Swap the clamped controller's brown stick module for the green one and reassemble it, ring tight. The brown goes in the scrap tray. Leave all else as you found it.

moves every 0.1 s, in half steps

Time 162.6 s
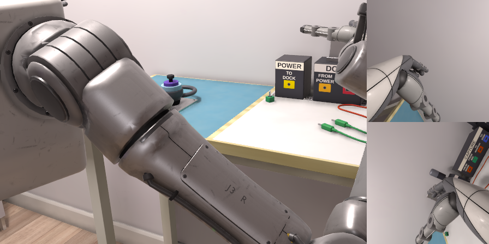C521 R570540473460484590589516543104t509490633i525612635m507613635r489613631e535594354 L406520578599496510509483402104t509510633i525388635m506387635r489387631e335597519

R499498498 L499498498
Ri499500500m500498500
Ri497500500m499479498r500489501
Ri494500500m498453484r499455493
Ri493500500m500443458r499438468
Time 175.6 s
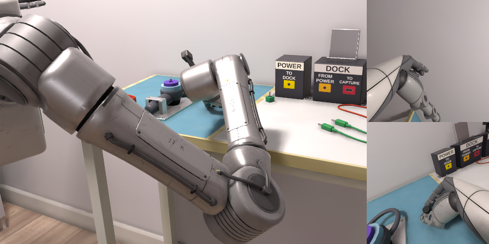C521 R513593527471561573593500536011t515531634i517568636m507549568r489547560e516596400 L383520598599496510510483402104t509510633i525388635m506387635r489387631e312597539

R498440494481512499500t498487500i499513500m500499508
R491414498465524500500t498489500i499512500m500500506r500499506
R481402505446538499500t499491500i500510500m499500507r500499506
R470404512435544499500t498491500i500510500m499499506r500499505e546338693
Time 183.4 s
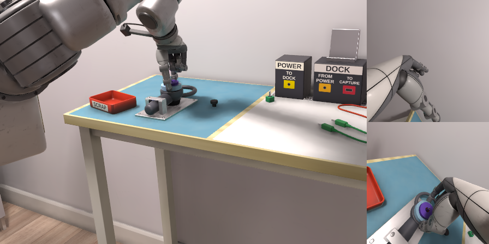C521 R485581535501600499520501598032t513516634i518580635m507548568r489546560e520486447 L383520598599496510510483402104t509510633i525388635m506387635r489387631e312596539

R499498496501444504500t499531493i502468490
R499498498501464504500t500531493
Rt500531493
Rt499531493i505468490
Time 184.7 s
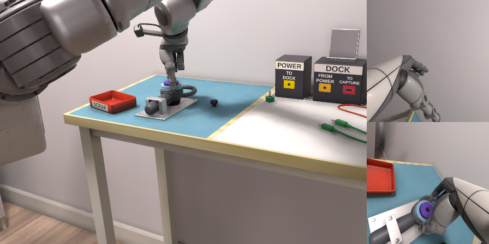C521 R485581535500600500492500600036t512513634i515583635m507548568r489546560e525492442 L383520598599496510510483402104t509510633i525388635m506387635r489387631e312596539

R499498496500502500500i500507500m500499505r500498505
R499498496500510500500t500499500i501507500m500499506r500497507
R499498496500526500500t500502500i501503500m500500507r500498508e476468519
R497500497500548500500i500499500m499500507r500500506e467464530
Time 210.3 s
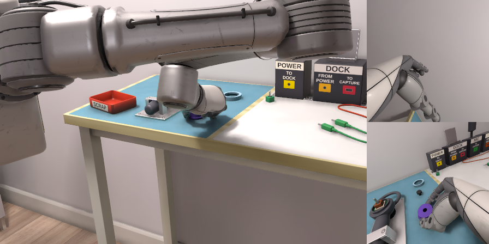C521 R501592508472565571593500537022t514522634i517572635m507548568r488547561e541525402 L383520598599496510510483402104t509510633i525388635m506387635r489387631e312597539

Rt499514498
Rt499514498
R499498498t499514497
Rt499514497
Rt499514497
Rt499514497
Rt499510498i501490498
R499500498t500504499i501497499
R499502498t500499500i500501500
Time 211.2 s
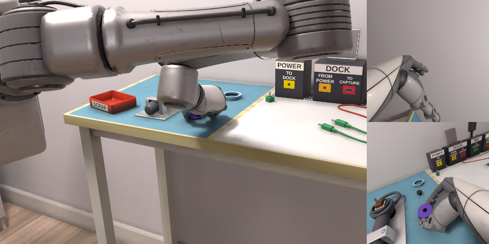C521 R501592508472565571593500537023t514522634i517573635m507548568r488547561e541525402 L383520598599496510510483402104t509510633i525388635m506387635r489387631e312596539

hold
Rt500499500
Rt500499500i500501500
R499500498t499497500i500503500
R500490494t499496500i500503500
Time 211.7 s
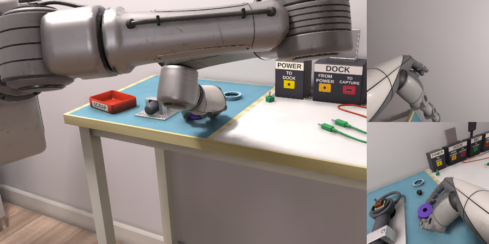C521 R501593508472565571593500537025t514520634i517575635m507548568r488547561e541525402 L383520598599496510510483402104t509510633i525388635m506387635r489387631e312596539

R500474492t499495500
R500446494500498500500t500498500i500502500m500499502r500499502
R499424498500494500500t500502500i500503500m500499506r500499505
R496414509499488498500t501504500m500498508r500499506e489418489
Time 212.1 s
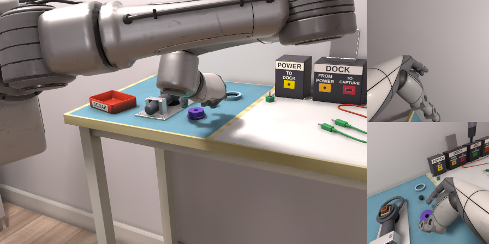C521 R501583507471565570592500538030t513517634i517579635m507547571r489546563e540517399 L383520598599496510510483402104t509510633i525388635m506387635r489387631e312596539

R490418524497482497500m500499507r501499506
R480440549493468496500m500500506r501499505
R474464570490452494500r500498504
R469492583490444493500i499501500m500501502r500499502e479434581
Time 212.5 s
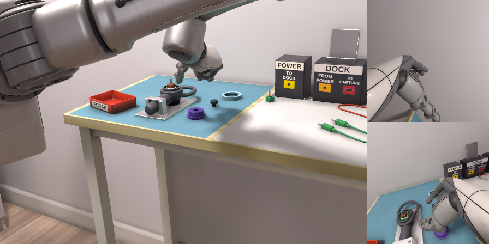C521 R497571516459569559582500557027t514520634i517580635m507546579r489544570e537502404 L383520598599496511510483402104t509510633i525388635m506387635r489387631e312596539

R467508584490444493500
R473518568492456494500
R483516542496470495500
R492512517
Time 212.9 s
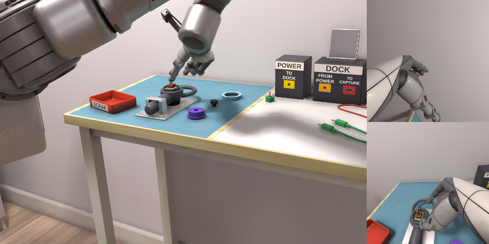C521 R491574530446574540560500580028t514520634i516581635m507547580r489544571e531490423 L383520599599496510510483402104t509510633i525388635m506387635r489387631e312596539

hold
R501502496500500500500
hold
hold
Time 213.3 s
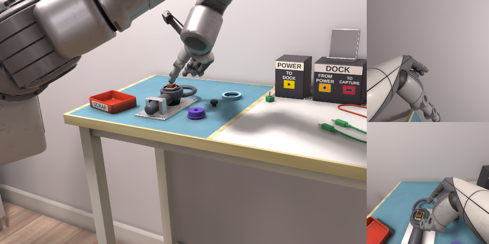C521 R491574530446574539558500581028t514520634i516581635m507547580r489544571e530489424 L384520598599496510510483402104t509510633i525388635m506387635r489387631e312596539

hold
hold
R496500499499500498500t500503500i500497500
R492502502496500495500t501506500i500493500
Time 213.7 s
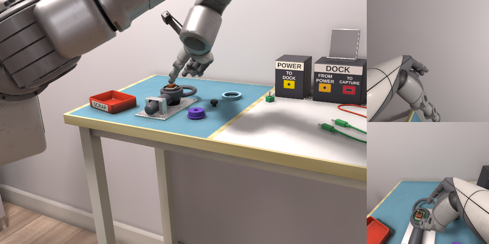C521 R490575531446575538558500581025t514522634i516580635m507547580r489544571e530489425 L383520598599496510510483402104t509510633i525388635m506387635r489387631e312596539

R489506505493500491500t501509500i500490500
R486508508493502490500t501508500i500495500
R486508508492502488500t500502500i500495500
R485508506490502488500t500502500
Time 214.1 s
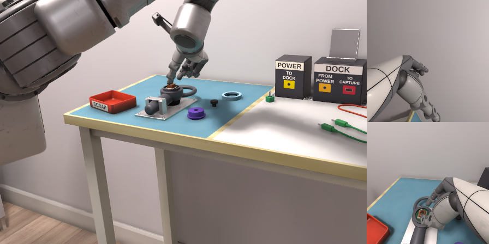C521 R488577533453581535559500581014t515529634i516572635m507547580r489544571e528487430 L383520598599496510510483402104t509510633i525388635m506387635r489387631e312596539

R489508505490502488500t500501500
R489508505493502490500t500507499i501492498m500500498r500500498
R490508503t500501500i500499500m500500501r500500501
R494506502t500502500i501497500m500500501r500500501
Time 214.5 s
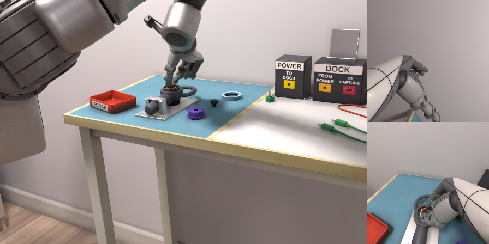C521 R486579534457585531560500580007t516533633i517566635m507547579r489544570e524485436 L383520599599496510510483402104t509510633i525388635m506387635r489387631e312596539

R498508499t500498501i500503501
R498508499
R498506499i499503500
R499504498
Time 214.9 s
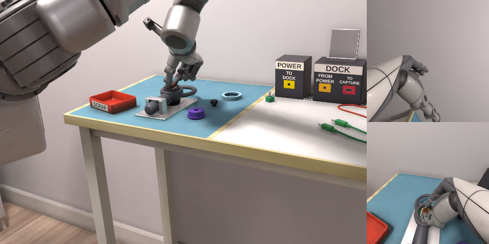C521 R486580534457585532560500580008t516533634i517568635m507547580r489544571e525486437 L383520598599496510510483402104t509510633i525388635m506387635r489387631e312596539

R499504498
Rt500497501i499503501
Ri499504501
Ri499505501
Rt499498500i499502501
Rt500499500i500498501
Ri500497500
Ri501495500
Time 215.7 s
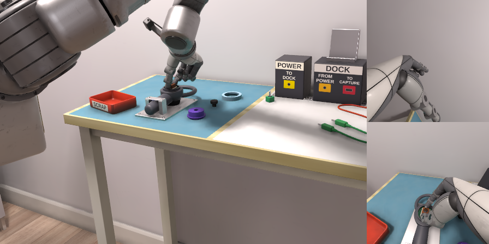C521 R486580534457585532560500580006t516534634i517565636m507547580r489544571e525487437 L383520598599496510510483402104t509510633i525388635m506387635r489387631e312596539

Ri501495500
Rt499500500i500499500
R499504496t501515496i502486494m500500498r500500498
Rt503530488i505472486m500500496r500500497
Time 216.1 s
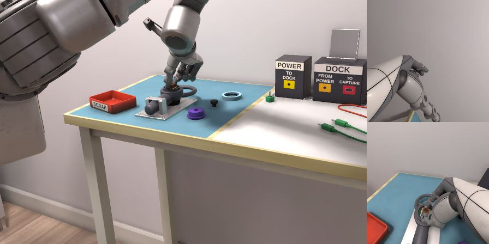C521 R486580534457585532560500580006t516534634i517564636m507547580r489544571e525487437 L383520598599496510510483402104t509510633i525388635m506387635r489387631e312596539

Rt505539481i508463478r500500497
Rt505538482m500500497r500500497
Rt505538482m500500497r500500497
R501502498t505538482m500500497r500500497
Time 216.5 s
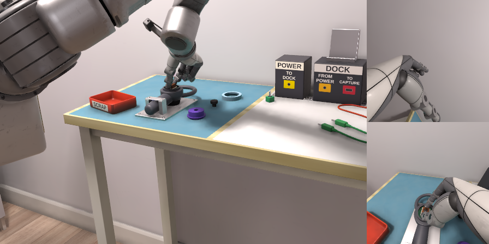C521 R485581534457585532560500580003t516536633i517562635m507547575r489544567e525487437 L383520598599496510510483402104t509510633i525388635m506387635r489387631e312596539

Rt505538482m500500497r500500497
R499504498t505538481m500500497r500501497
Rt505538481m500500497r500501497
Rt505538481m500500497
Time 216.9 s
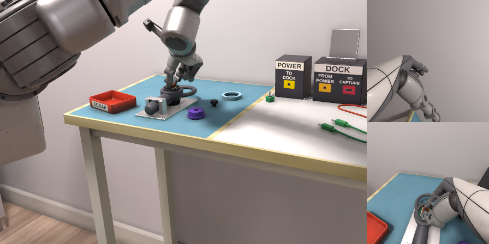C521 R485581534457585532560500580003t516536633i517562635m507548571r489545563e525487437 L383520598599496510510483402104t509510633i525388635m506387635r489387631e312596539

Rt505537482m500500497r500501498
Rt505537482m500501497
Rt505537482r500502499
Rt505538482
Rt505538482
Rt505538481
Rt505538481
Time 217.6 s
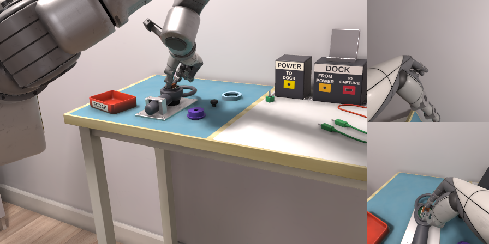C521 R485581534457585532560500580003t516536633i517562635m507549568r489547560e525487437 L383520598599496510510483402104t509510633i525388635m506387635r489387631e312596539

Rt505537481
R499502496t505537482
R498500494t505537482
Rt505537482
R498498494t505537482
R498496494t505537482
R499494498t505537482
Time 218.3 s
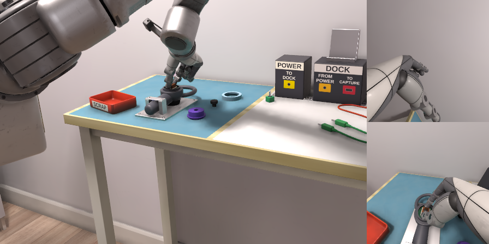C521 R485581534458585532560500580003t516536633i517563635m507549568r489547560e525487437 L383520599599496510510483402104t509510633i525388635m506387635r489387631e312596539

Rt505537482i508463479
R502492499t505537482
R501490498t505537482
R499488498t505537482
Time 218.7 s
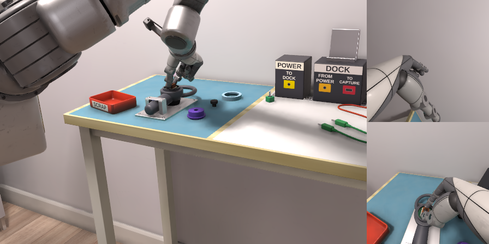C521 R486580534457585531560500580003t516536633i517563635m507549568r489547560e525486437 L383520598599496510510483402104t509510633i525388635m506387635r489387631e312596539

Rt505537482
Rt505537482
Rt505537482
R501500496t504534484i507465481
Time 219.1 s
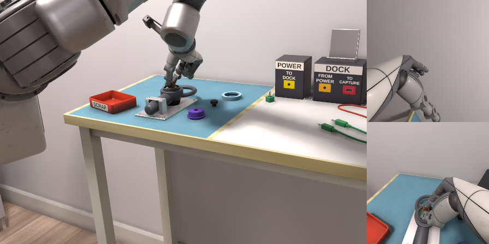C521 R485579534457585532560500580003t516536633i517563635m507549568r489547560e525485436 L383520598599496510510483402104t509510633i525388635m506387635r489387631e312596539

Rt502527489i505472487m500500499r499500499
Rt501519494i503480492m500501498r499501498
Rt501516495i502482493m500500499r500500499
R499500496t501517494
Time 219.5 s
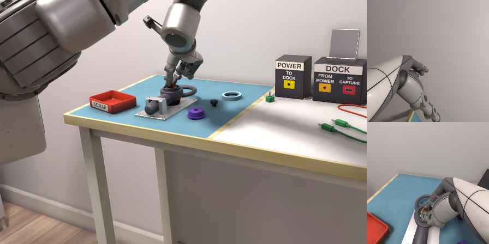C521 R486579534457585532560500580004t516535634i517563635m507549566r489547559e525486436 L383520598599496510510483402104t509510633i525388635m506387635r489387631e312596539

Rt501518494m500500501
Rt501518494r500500501
Rt501517494
Rt501518494
R499494498t501514496i503486495
R499488498t500512497i502488496
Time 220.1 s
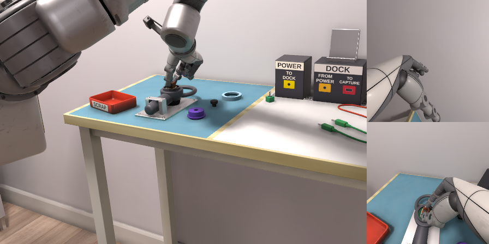C521 R486579534457585532560500580005t516535634i517563635m507549567r489547560e525485436 L383520598599496510510483402104t509510633i525388635m506387635r489387631e312596539

R499476496t501510497i502490496e485472500
R497460497t500509497i501491497e477456498
R478458502500504500500t500508498i501492498e477464506
R450472506500512500500t500508498e484490523
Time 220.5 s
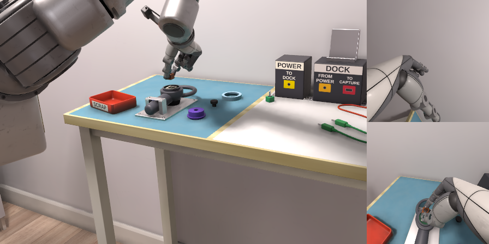C521 R485574534458585532560500580005t516535634i517563635m507549567r489547560e521479436 L383520598599496510510483402104t509510633i525388635m506387635r489387631e312596539

R424488511500520500500t500507498i501492497e484512548
R408500513500524500500t500508498e474520572
R397506516500524500500t500509498i501491497e457518593
R394508515502526499500t501511497i502490497e441514602
